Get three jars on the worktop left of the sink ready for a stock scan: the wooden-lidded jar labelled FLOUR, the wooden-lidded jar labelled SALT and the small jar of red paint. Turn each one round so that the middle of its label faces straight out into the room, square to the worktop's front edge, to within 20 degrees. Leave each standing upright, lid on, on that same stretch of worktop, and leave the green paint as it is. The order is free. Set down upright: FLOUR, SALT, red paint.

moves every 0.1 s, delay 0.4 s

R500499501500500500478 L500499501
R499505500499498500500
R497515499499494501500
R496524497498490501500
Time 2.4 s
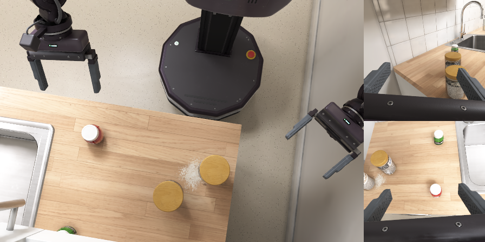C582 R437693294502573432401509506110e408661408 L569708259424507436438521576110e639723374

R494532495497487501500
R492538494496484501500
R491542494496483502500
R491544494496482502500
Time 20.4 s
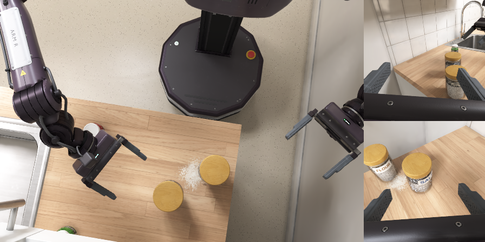C582 R468727245567560457446501416110e403681349 L569708259424507436438521576110e639723375

R511507494500489500500
R507505496500492500500
R504502498499496500500
R501501501
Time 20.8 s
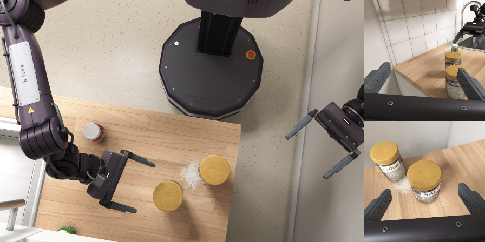C582 R476731239576560475469500405110e412681333 L569708259424507436438521576110e639723375

hold
hold
R505507499500496500500
R511515497500491500500
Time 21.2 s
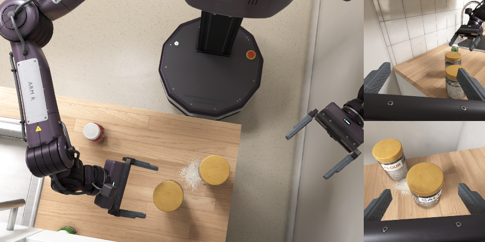C582 R478733237578560481476500403110e415680328 L569708259424507436438521576110e639723375

R519525496500487500500
R525531495500486500500
R525530497500489501500
R521524500500492501500
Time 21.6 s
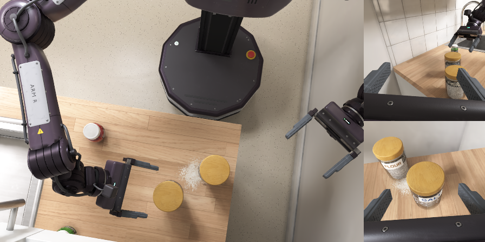C582 R479735237579560484480500402110e416680326 L569708259424507436438521576110e639723375

R514518502500495500500
R509511502
R504505502
hold
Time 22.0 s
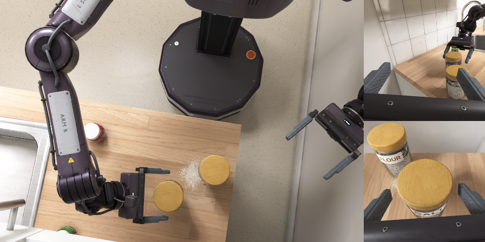C582 R489748235580560499499500400110e430681313 L569708258424507436438521576110e639723375

hold
R500500502500500500460
R500500502500500500460
R500499502500500500460
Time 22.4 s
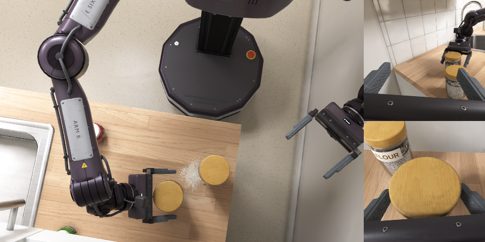C582 R493752235580560501502500400110e436683310 L569708259424507436438521576110e639723375

hold
R499499501499500500471
hold
hold
hold
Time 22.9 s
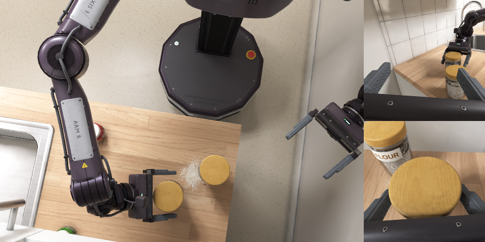C582 R493752235580560502502501400090e436683310 L569708259424507436438521576110e639723375

hold
hold
R499494501500502500500
R499489501500506500500
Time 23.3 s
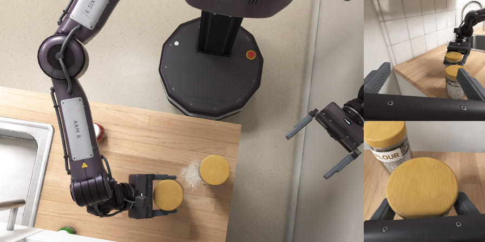C582 R493752235580560501502500400078e436683310 L569708259424507436438521576110e639723375

R499486500499510500500
R498488500499513499500
R496489499500516499500
R495492498500518499500
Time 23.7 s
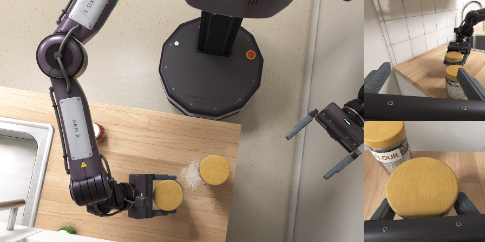C582 R493752235580561500499501400078e435683311 L569708258424507436438521576110e639723375

R495494497499519500500
R495496498500519500500
R495496497500519499500
R495497497500519499500
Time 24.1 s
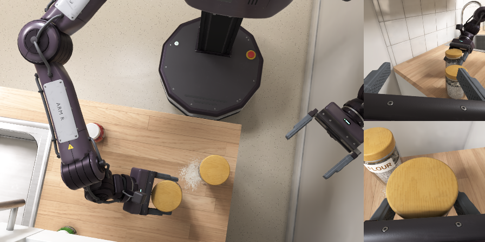C582 R492748233577560479474500403078e422689322 L569708259424507436438521576110e639723375

R495498498499518499500
R495498498499518500500
R494497498500519500500
R494497498500519499500
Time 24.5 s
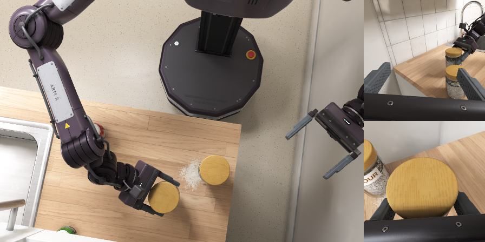C582 R490747232569561460450500414078e416692329 L569708259424507436438521576110e639723375

R494498498500518500500
R494498498500518500500
R494497498499518500500
R494498498499518500500
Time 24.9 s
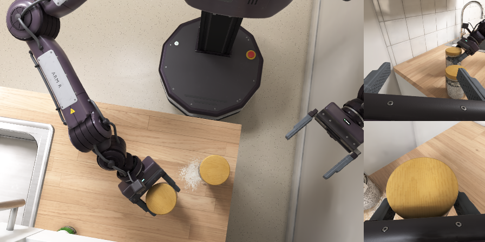C582 R487747230554560442427500432078e413695336 L569708259424507436438521576110e639723375

R494497498500519499500
R494497499500519499500
R495498499500518500500
R495499499500518500500
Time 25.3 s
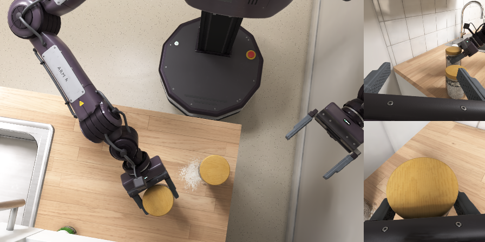C582 R484747228536560429411499455078e413697338 L569708259424507436438521576110e639723375

R495498499499519500500
R495499500499519500500
R496500501500516500500
R497500502500514500500
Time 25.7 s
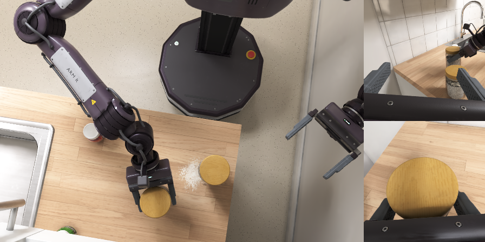C582 R482747227514561422402500482078e415700336 L569708259424507436438521576110e639723375

R497500501500511500500
R498499501500507500500
R499498502499504500500
hold
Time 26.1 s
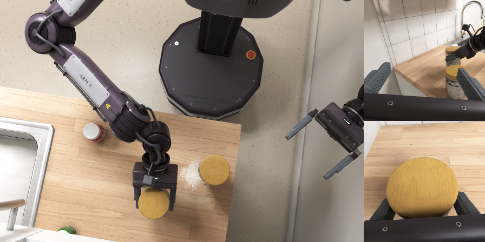C582 R480748226493560421400500509078e420704332 L569708259424507436438521576110e639723375

hold
hold
hold
hold
